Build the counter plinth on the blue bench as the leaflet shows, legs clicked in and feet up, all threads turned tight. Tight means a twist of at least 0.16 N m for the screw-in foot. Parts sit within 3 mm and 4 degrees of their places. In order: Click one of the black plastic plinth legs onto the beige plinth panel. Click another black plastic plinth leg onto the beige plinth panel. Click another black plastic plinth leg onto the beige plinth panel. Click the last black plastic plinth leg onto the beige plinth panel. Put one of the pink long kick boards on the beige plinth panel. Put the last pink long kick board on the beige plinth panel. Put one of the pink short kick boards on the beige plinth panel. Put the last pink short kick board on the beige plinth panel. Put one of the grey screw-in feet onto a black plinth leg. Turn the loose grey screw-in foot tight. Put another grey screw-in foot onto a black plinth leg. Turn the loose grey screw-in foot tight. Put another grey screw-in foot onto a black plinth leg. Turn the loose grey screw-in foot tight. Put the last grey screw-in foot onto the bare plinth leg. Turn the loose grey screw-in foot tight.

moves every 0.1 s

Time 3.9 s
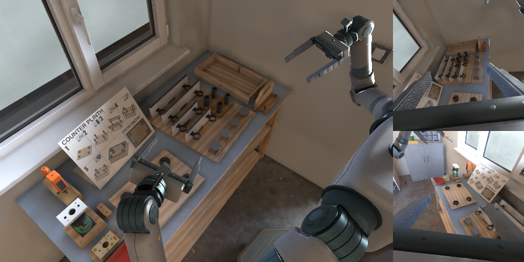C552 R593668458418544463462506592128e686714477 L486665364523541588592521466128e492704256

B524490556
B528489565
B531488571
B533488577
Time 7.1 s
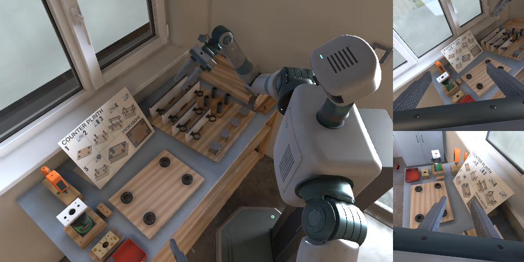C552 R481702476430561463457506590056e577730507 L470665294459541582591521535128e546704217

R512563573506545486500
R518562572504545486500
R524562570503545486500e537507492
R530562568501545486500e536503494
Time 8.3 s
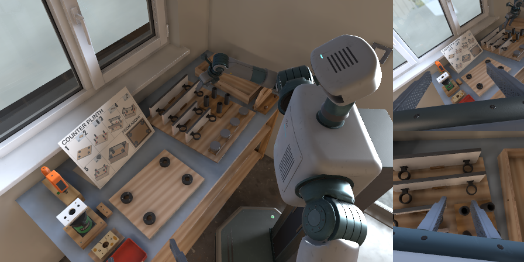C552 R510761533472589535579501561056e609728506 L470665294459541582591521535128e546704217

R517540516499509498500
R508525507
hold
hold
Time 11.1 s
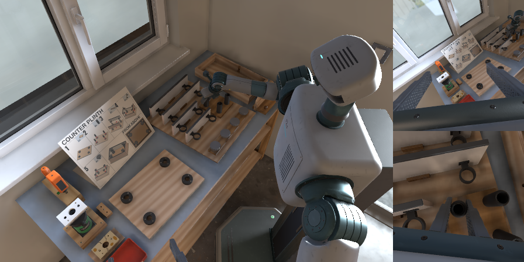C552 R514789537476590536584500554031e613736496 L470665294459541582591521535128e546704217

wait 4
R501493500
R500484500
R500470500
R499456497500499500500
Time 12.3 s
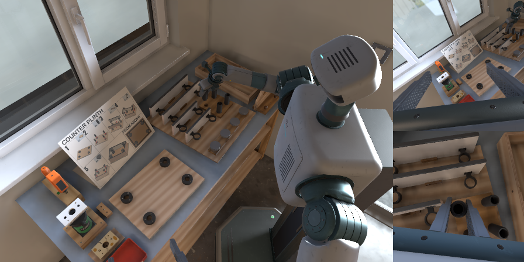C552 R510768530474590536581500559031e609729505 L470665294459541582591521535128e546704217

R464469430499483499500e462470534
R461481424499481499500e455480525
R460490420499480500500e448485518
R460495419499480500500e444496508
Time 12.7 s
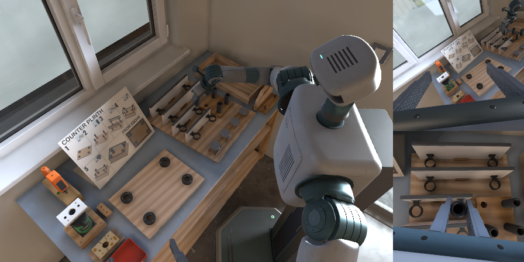C552 R498760508469590531569499572031e596722514 L470665294459541582591521535128e546704217

R459497418499479500500e439497505
R459499418498479500500e437506495
R459499418499479500500e433506491
R459499418498479501500e432509483
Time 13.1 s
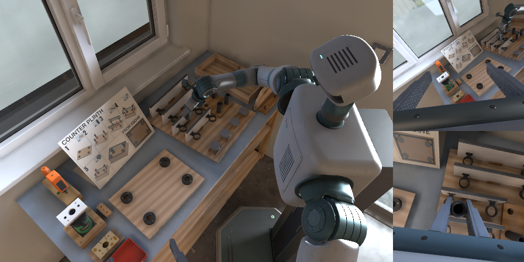C552 R487759486464590524554499584031e577722514 L470665294459541582591521535128e546704217

R458499418499479501500e430507481
R458499418499479501500e429504477
R458499418499479500500e430504472
R459498418499479500500e432506466
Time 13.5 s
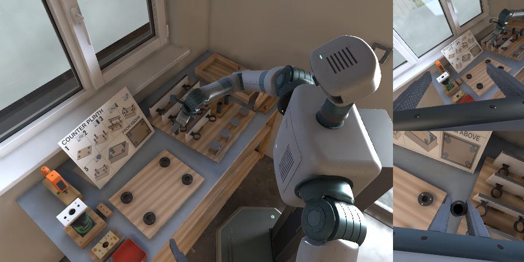C552 R472760458459590515532499595031e556725507 L470665294459541582591521535128e546704217

R459498418499479500500e433501464
R459499418499479500500e436502459
R459498418499479501500e440503455
R460499418499479501500
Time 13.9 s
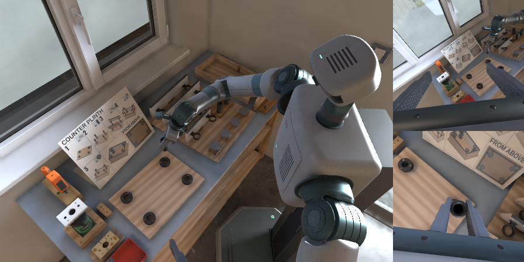C552 R459760433457590505511500599031e535726495 L470665294459541582591521535128e546704217

R460498418499479501500
R460499419499480501500
R458503421500481501500
R457511425500483501500
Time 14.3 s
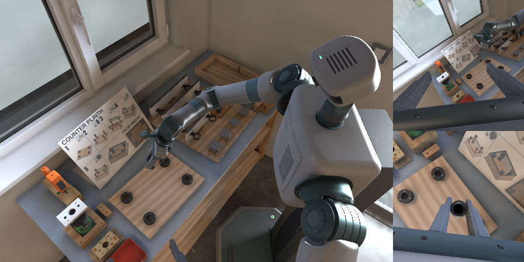C552 R446760408457590495489500599031e520727478 L470665294459541582591521535128e546704217

R457523437500486501500
R459533452499490501500
R467535470499494501500
R476530484
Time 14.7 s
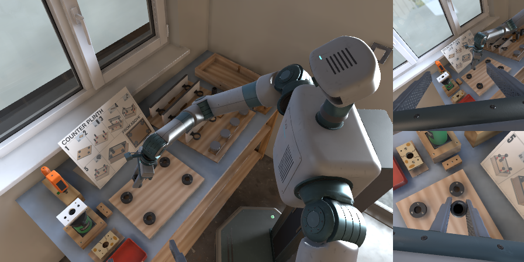C552 R433769390458590490477500597031e511727463 L470666294459541582591521535128e546704217

R487520493
hold
hold
hold
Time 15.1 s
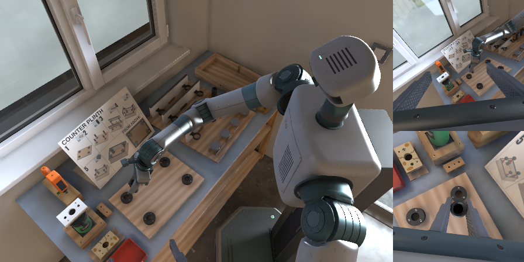C552 R430774388458590489476500597031e511728461 L470665294459541582591521535128e546704217

hold
R493500500
R484502498
R474505495
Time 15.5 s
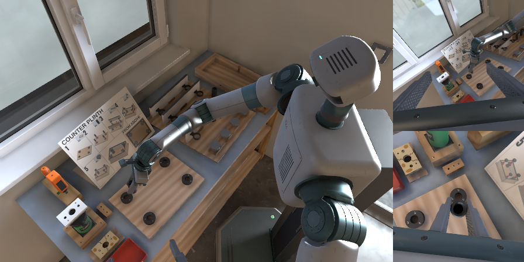C552 R427774388458590489476500597031e510728460 L470665294459541582591521535128e546704217

R469510493
R472515494500500500500
R480519496
R490519499
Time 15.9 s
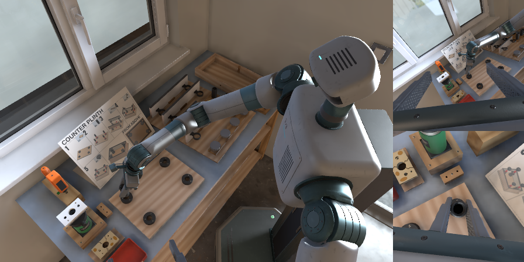C552 R419778386459590490476500597031e506726454 L470666294459541582591521535128e546704217

R496517500
R499515501
R500514501
R501513501
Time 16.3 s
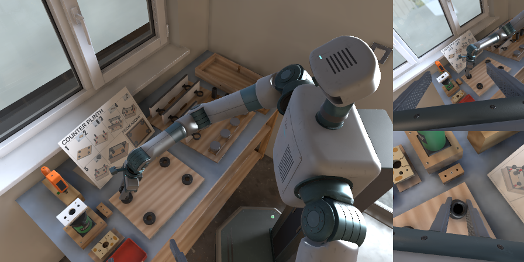C552 R418784386458590489476500597031e507728452 L470665294459541582591521535128e546704217

R501512501
R501509501
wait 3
R501504501
R501507501
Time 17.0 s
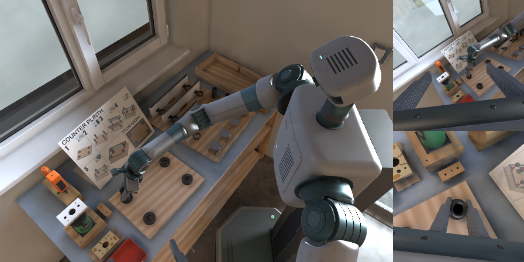C552 R418787386458590489476500597031e508729452 L470665294459541582591521535128e546704217

R501511501
R501513501
R501514501
R500513501
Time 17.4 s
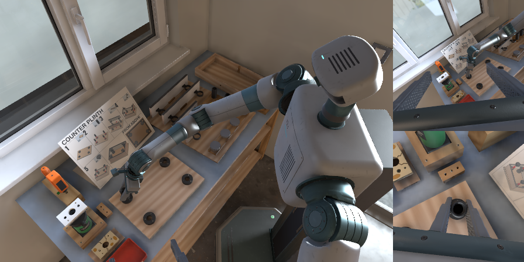C552 R418787386458590489476500597031e508729452 L471665294459541582591521535128e546704217

R500509501
R500505501
R500501501
R500499501
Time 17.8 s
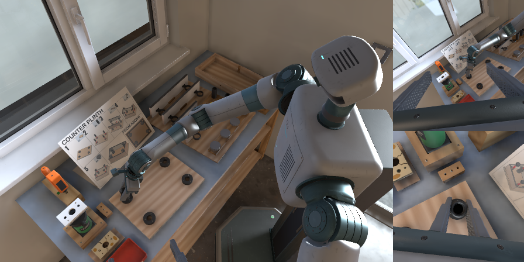C552 R418787386458590489476500597031e508729452 L470665294459541582591521535128e546704217

R500498501
hold
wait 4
R501497501
R501496501
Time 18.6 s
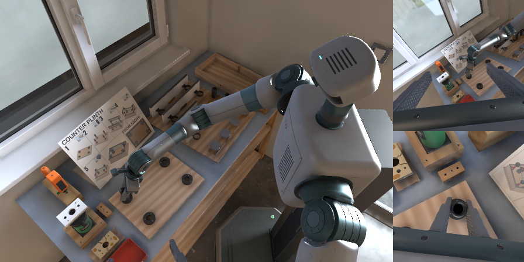C552 R418787386458590489476500597031e508729452 L470665294459541582591521535128e546704217

hold
hold
hold
hold
hold
R502498501
hold
hold
hold
R501499501
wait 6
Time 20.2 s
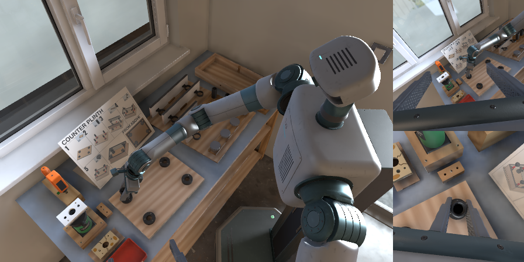C552 R418787386458590489476500597031e508729452 L470665294459541582591521535128e546704217

hold
R501499501500500500525
hold
hold
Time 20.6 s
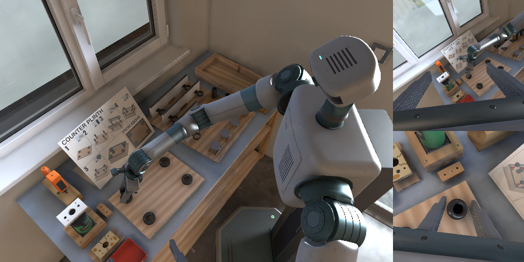C552 R418787386458590490476500597056e508729452 L470665294459541582591521535128e546704217

hold
R501498500
R501489500
R501476500
R502457501
R505442505500501500500
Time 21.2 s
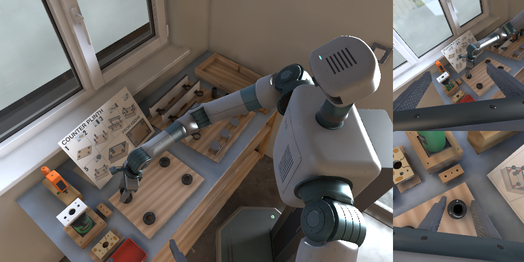C552 R418782386458590489476500597056e507727453 L470665294459541582591521535128e546704217

R518444522500504500500
R534457542500508499500
R549476560500513499500
R557489570500517499500
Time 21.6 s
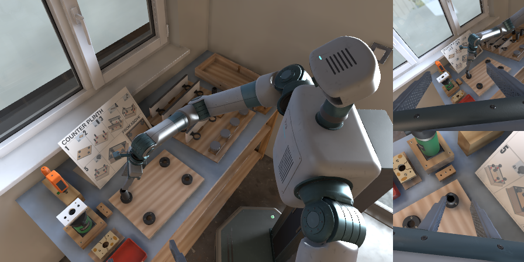C552 R425767395457590492482500598056e509724464 L470666294459541582591521535128e546704217

R560496574500520499500
R561499575500522499500
R561500575500523499500
R561500576500523499500e550499555
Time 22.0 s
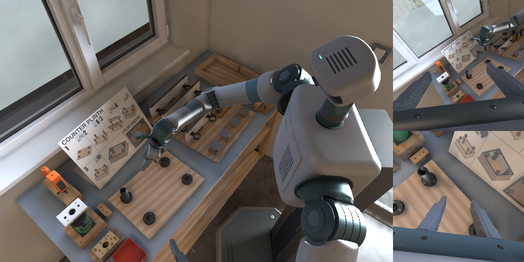C552 R443766418457590501504501600056e523728481 L470665294459541582591521535128e546704217

R562501576500523499500e549488558
R562501576500523499500e551483558
R563501576501523498500
R563501576500523498500
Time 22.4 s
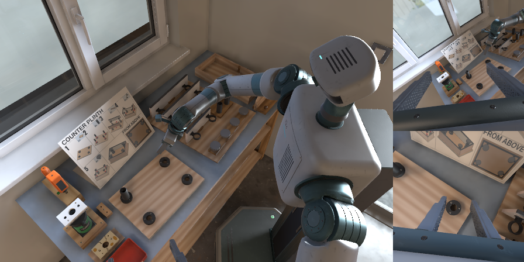C552 R462766441459590511528501596056e539724500 L470665294459541582591521535128e546704217

R563500575500523498500
R563500575500523499500
R563500575501523499500
R563500575501523499500
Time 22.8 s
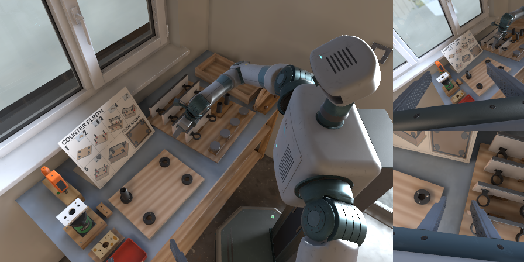C552 R481766464463591520551501586056e559715515 L470665294459541582591521535128e546704217

R562500574500523499500
R562499573500523499500e555425542
R562499573500523499500
R562498573500522499500
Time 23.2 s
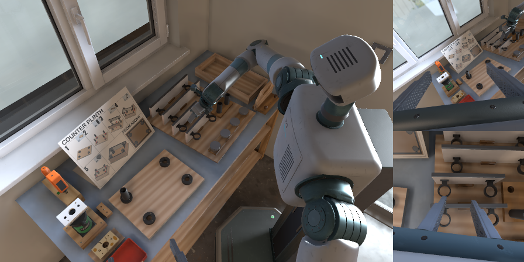C552 R500766487470591529570501571056e578694529 L470665295459541582591521535128e546704217

R562499572500521499500
R560499570500520499500
R557502566500516499500
R555506563500512499500
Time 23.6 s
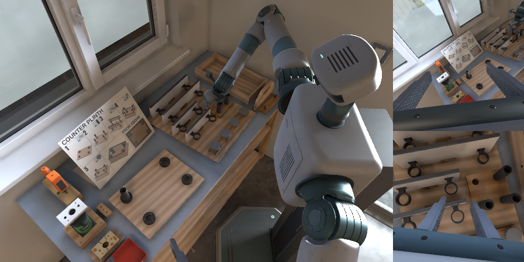C552 R519767509477591534584501554056e582656535 L470665295459541582591521535128e546704217

R546509552500508499500
R536511540
R523509524
hold
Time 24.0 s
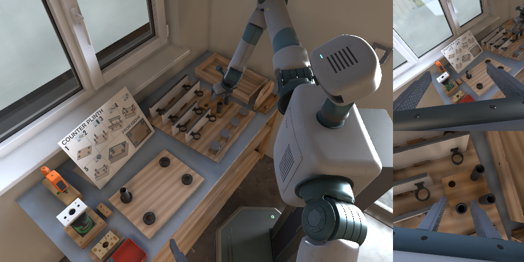C552 R531770523480591536588500548056e580640534 L470665294459541582591521535128e546704217

R506502505
hold
hold
hold
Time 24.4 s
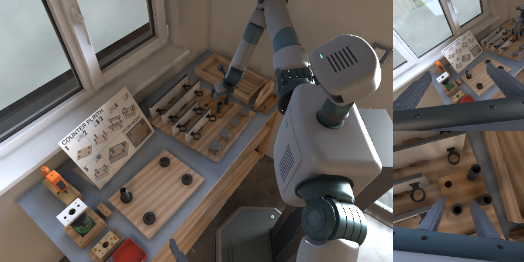C552 R532771524481591536588500548056e580640534 L470665295459541582591521535128e546704217

R502506499
R502514499499500500500
R503526499
R503534499
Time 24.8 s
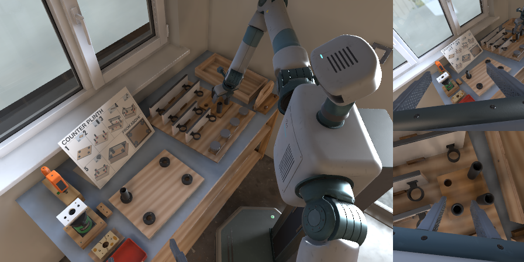C552 R532776524481592535588500548056e581643534 L470665294459541582591521535128e546704217

R503538498
R502536499
R501530499
R501522499
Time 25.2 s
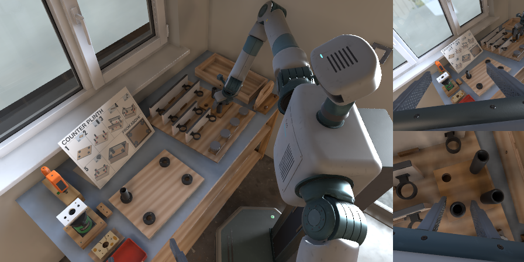C552 R533787524481592535588500548056e584656535 L470665295459541582591521535128e546704217

R501513499
hold
hold
hold
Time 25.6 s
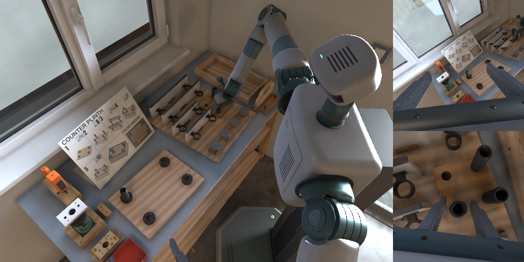C552 R533789524481592535588500548056e584660535 L470665295459541582591521535128e546704217

R501499500500500500460
R501499500500500500460
R501499500500500500462
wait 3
R500492499
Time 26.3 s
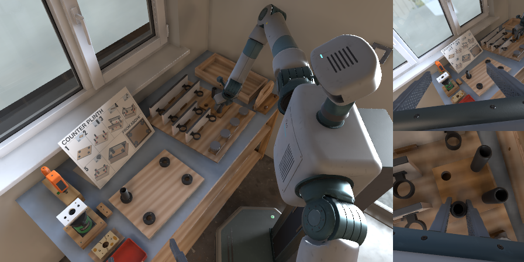C552 R533789524481592535588500548031e584660535 L470665295459541582591521535128e546704217

R500482499
R499465498
R496451495500499500500
R486440485500496500500
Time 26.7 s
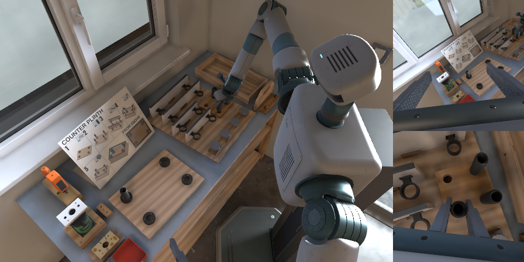C552 R532781523481592535588500548031e583652535 L470665295459541582591521535128e546704217

R473437472500492500500
R458446458500487500500
R448459448500482500500
R446474445500480500500
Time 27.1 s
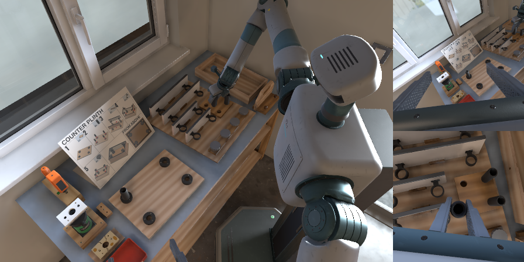C552 R521764513477592533582500558031e581644534 L470665294459541582591521535128e546704217

R447484445499480500500
R450491447499481501500
R452495446500481501500
R453497444500481501500
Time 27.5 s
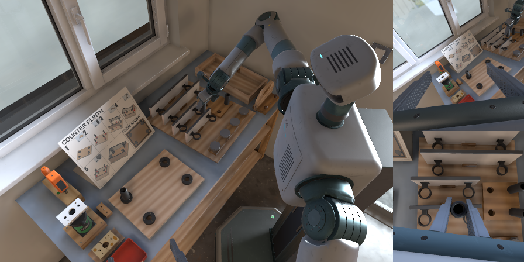C552 R507760498472592527569500572031e583672534 L470665295459541582591521535128e546704217

R451498437500479501500
R449499431500477500500
R449499424500476500500
R451499420500476501500
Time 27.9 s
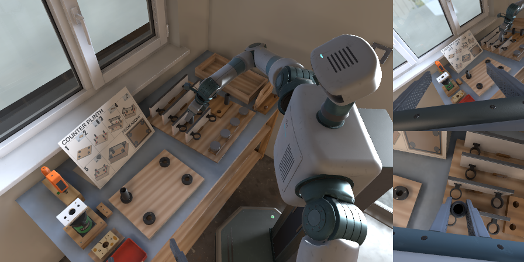C552 R489760476466592519549500587031e571704524 L470665295459541582591521535128e546704217

R455498417500476501500
R459498415500475501500
R464498414500475501500
R468498412500475501500
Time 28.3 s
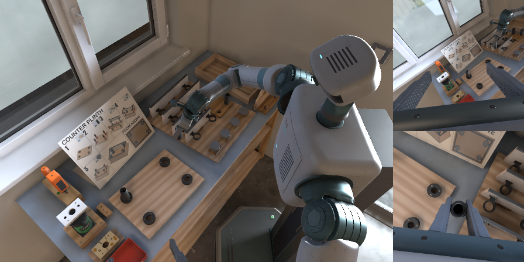C552 R476760450462592510524500597031e551720508 L470665294459541582591521535128e546704217

R473498411499475501500e438515453
R478498410499476500500e439508453
R482498409499476500500e441502453
R486499408499475500500e442497452
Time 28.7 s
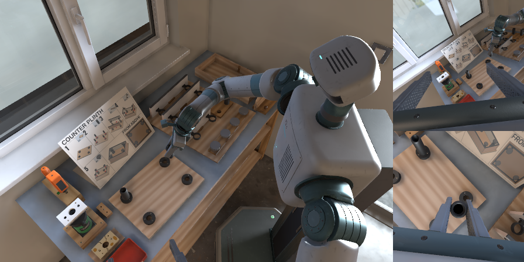C552 R467760422461592500499500600031e532725493 L470665294459541582591521535128e546704217

R489499408499475500500e447497449
R492499408499475500500e452499445
R494503408499477500500e459504440
R493509410499479501500
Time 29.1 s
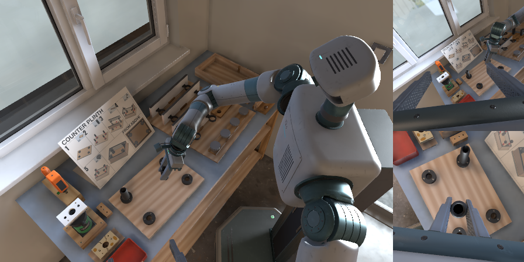C552 R464760393462592489472500596031e517725476 L470665294459541582591521535128e546704217

R491521419499483501500
R488532432499488501500
R488535452499492500500
R490533471
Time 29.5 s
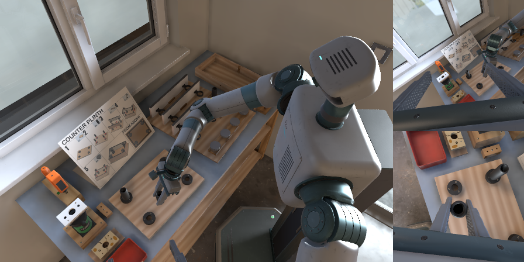C552 R460768370464592484458500591031e510728459 L470666294459541582591521535128e546704217

R494522486
hold
hold
R501501501
